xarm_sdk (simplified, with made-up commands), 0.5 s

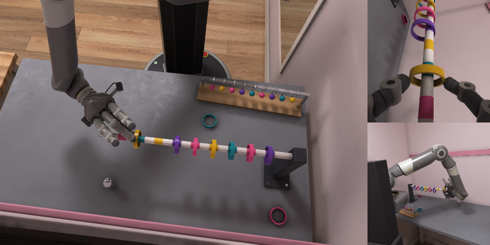R 581 -292 1003, 78 61 -15, 24 -8 97, 50, tips 0 -41 176, 30 106 171, 0 33 178, -30 109 169. Base. Camera 881 -191 1784, -37 7 -92, 20 98 0
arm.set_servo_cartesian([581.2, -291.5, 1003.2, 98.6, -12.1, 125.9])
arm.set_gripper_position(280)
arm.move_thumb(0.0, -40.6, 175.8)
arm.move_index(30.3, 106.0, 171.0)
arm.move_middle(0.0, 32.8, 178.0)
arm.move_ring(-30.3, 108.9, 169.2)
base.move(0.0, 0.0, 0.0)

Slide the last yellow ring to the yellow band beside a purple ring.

arm.set_servo_cartesian([597.1, -228.6, 989.4, 98.7, -12.2, 126.1])
arm.set_gripper_position(198)
arm.move_thumb(0.0, -36.1, 175.0)
arm.move_index(30.3, 106.0, 171.1)
arm.move_middle(0.0, 27.0, 176.8)
arm.move_ring(-30.3, 108.6, 169.4)
